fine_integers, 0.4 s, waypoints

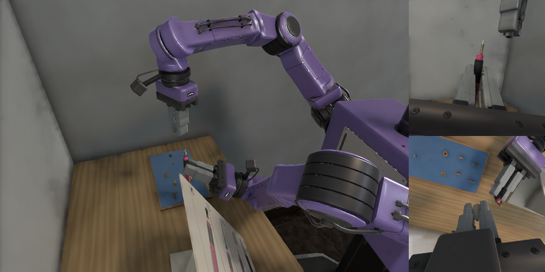R 545 -143 262, 0 0 -100, -63 77 0, 12. L 526 -95 172, 90 -14 42, -15 -99 0, 12. Base. Camera 536 384 585, -9 -83 -55, -99 11 -1
54469,-14301,26224,10551,-29537,46,1230,52640,-9529,17175,16208,-1250,25383,1201,0,0,0

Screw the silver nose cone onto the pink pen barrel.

53505,-9599,24893,12568,-28793,-79,0,52632,-9520,17126,16208,-1258,25378,46,62,1,2
